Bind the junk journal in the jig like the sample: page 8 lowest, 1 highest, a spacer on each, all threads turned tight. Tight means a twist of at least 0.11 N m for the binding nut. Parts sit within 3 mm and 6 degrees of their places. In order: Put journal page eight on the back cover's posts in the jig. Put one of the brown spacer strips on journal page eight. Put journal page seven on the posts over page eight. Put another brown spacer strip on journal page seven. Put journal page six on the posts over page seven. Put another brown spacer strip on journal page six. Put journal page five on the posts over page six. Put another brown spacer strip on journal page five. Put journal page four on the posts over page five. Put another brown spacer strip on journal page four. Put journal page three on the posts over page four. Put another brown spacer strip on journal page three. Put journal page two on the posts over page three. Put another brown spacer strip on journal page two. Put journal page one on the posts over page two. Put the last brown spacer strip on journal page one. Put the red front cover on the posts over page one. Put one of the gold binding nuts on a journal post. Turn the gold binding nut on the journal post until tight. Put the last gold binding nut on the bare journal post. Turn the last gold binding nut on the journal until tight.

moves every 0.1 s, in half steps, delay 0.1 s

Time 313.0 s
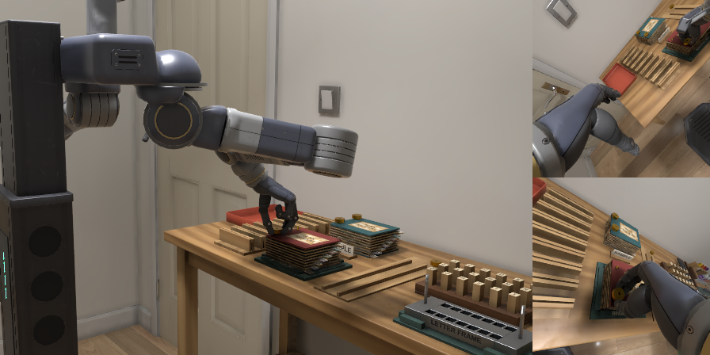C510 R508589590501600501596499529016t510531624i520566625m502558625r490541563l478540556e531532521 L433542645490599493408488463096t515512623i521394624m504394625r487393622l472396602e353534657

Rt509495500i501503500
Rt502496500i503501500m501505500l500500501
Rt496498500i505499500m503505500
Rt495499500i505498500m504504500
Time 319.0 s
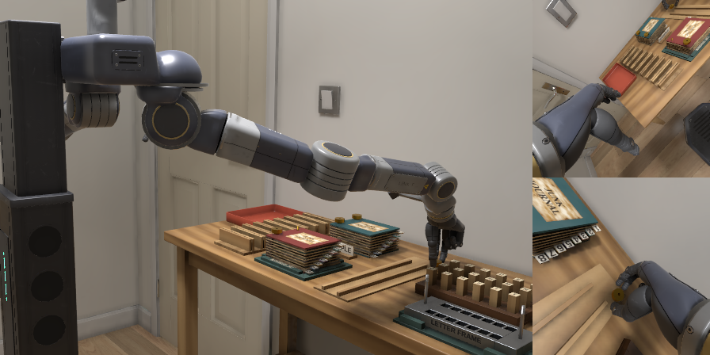C510 R603603582500600500551500586030t515524624i524570625m506569625r490540566l478539560e529540514 L433542645490599493408488463096t515512623i521394624m504394625r487393622l472396602e353534657

Rt500503500i500496500m500496500
Ri500496500m500496500
Rt500503500i500496500m500496500
Rt500503500i500496500m500496500
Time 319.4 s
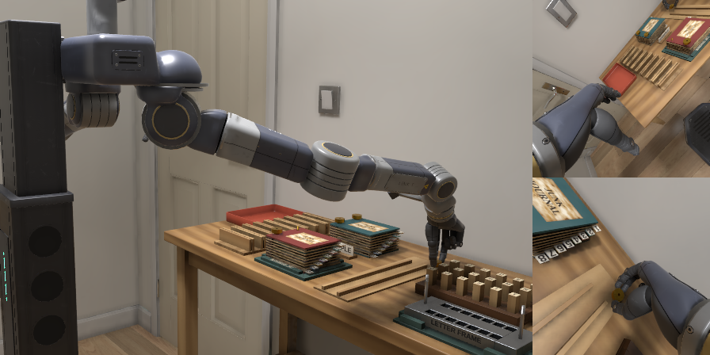C510 R603603582500600500551500586023t515527624i524565625m506564625r490540566l478539560e529540514 L433542645490599493408488463096t515512623i521394624m504394625r487393622l472396602e353534657

Rt500498500i499496500m500501500
Rt500502500i499500500m500499500
Rt500507498i499499499m500498499r500500498l500500498
Rt500509498m500497499r500500497l501500497
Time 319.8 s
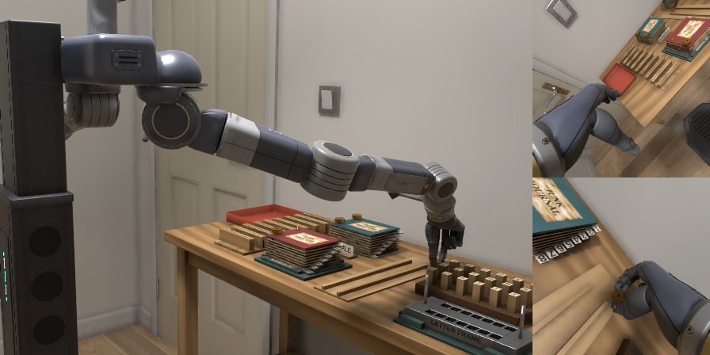C510 R603603582500600500551500586022t515526624i524563625m506563625r490540566l478539560e529540514 L433542645490599493408488463096t515512623i521394624m504394625r487393622l472396602e353534657

Rt500507499
R497490499i500496499m500496498r500500497l501501497
R497476499r500500497e505484496
R497444499t501508498i499495499m500495498r500500497l500500498e509468485
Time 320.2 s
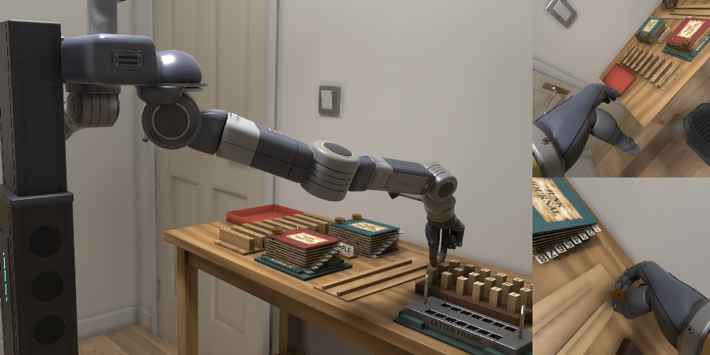C510 R602603582500600500551500586020t515528624i524564625m506563625r490540563l479539557e529540514 L433542645490599493408488463096t515512623i521394624m504394625r487393622l472396602e353534657

R495408498500498500500m500496499r500500497l500500498e510456478
R471402504500492500500t501509498l500500498e508460466
R440418512500484500500r500501498l500501498e504468457
R411452520500476500500t500510498m500495499r499501498l500501498e498484453
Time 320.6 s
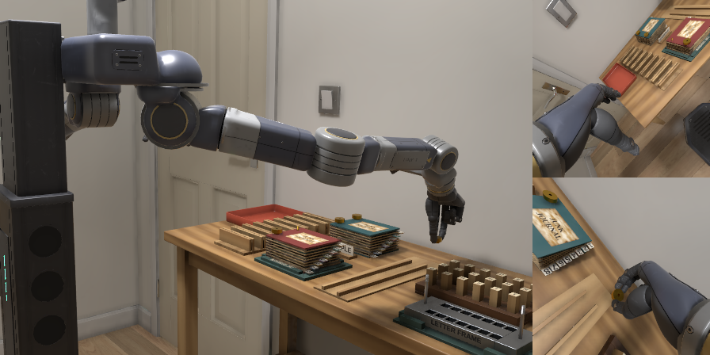C510 R600586583500600500548500588020t515528624i523563625m506563625r491540559l479540554e531532508 L433542645490599493408488463096t515512623i521394624m504394625r487393622l472396602e353534657

R389480525501468502500t500511497i500495499m500494498e493502457
R378496530501464502500r500501499l500501499e492508466
R374500531501464502500t501511497l500501499e494508476
R374500531501464502500r500501499
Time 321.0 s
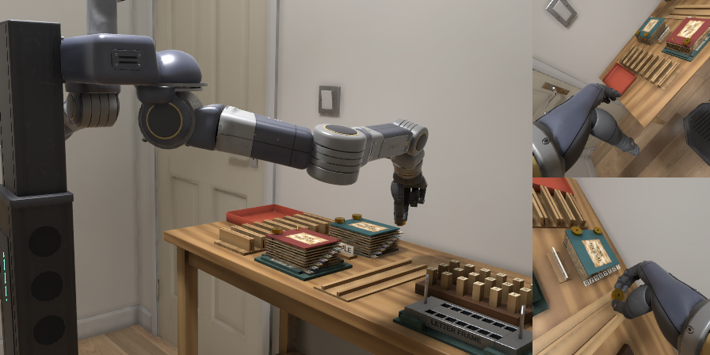C510 R578580588501600500528500596019t515529624i524563625m507563625r490541557l478541552e530530497 L433542645490599493408488463096t515512623i521394624m504394625r487393622l472396602e353534657

R374500531500464500500
R374500531500464500500e499508503
R376500531501466502500r499502499e501502508
R380500529501466502500
